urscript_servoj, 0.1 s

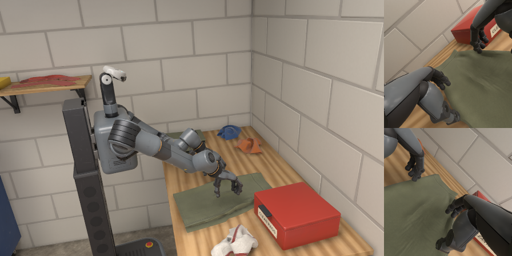R joints 22 127 -51 135 63 -17 53, 467 -398 85, 1 0 -100, 100 10 1, 64, tips 17 6 124, 27 87 125, 6 87 124, -16 87 121. L joints 54 -5 -60 92 13 -97 66, 477 -222 86, 0 -1 -100, -97 26 0, 64, tips 16 -7 124, 27 -87 125, 6 -87 125, -16 -87 121. Torso joints 566. Base. Camera 12 -1427 844, 27 89 -37, 95 -32 -6
servoj([0.3769, 2.2081, -0.8848, 2.3485, 1.0955, -0.2999, 0.9171]) # right
rq_move(84) # right
set_thumb([0.017, 0.006, 0.124]) # right
set_index([0.027, 0.087, 0.125]) # right
set_middle([0.006, 0.087, 0.124]) # right
set_ring([-0.016, 0.087, 0.121]) # right
servoj([0.9413, -0.0876, -1.0418, 1.5971, 0.2211, -1.6946, 1.1451]) # left
rq_move(86) # left
set_thumb([0.016, -0.007, 0.124]) # left
set_index([0.027, -0.087, 0.125]) # left
set_middle([0.006, -0.087, 0.125]) # left
set_ring([-0.016, -0.087, 0.121]) # left
set_torso([0.566])
set_base([0.000, 0.000, 0.0000])

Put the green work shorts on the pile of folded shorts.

servoj([0.4004, 2.2523, -0.9515, 2.3577, 1.0645, -0.2577, 0.9499]) # right
rq_move(85) # right
set_thumb([0.016, 0.006, 0.124]) # right
set_ring([-0.017, 0.087, 0.121]) # right
servoj([0.9548, -0.1136, -1.0512, 1.5705, 0.2274, -1.6794, 1.1399]) # left
set_thumb([0.016, -0.006, 0.124]) # left
set_ring([-0.017, -0.087, 0.121]) # left
set_base([0.000, 0.000, 0.0205])
